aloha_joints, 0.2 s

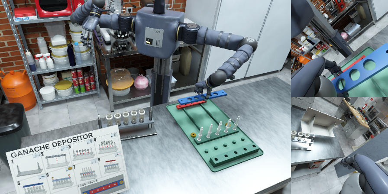R joints 87 73 -44 137 -92 103 -120, 380 -270 402, 0 0 -100, 100 0 0, 96, tips 15 -12 123, 21 106 124, 4 106 125, -13 107 122, -28 104 102. L joints 83 90 -98 113 118 -92 -117, 287 393 154, 0 0 -100, 73 69 0, 38, tips 15 -20 124, 24 -73 125, 7 -73 125, -10 -42 56, -22 -42 51. Torso joints 830. Base. Camera 1364 475 914, -74 -31 -60, -40 92 2
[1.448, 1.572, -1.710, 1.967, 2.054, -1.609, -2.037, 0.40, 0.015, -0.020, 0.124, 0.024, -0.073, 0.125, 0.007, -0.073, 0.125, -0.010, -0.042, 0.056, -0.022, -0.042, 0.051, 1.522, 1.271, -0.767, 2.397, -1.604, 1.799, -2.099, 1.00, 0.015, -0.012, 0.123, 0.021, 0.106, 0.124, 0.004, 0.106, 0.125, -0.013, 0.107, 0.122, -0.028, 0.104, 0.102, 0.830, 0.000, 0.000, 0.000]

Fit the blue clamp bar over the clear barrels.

[1.450, 1.572, -1.700, 1.966, 2.076, -1.582, -1.977, 0.24, 0.017, -0.049, 0.115, 0.023, -0.058, 0.121, 0.006, -0.058, 0.120, -0.011, -0.042, 0.057, -0.021, -0.041, 0.052, 1.521, 1.272, -0.767, 2.397, -1.604, 1.798, -2.100, 1.00, 0.015, -0.012, 0.123, 0.021, 0.106, 0.124, 0.004, 0.106, 0.125, -0.013, 0.107, 0.122, -0.028, 0.104, 0.102, 0.830, 0.000, 0.000, 0.000]
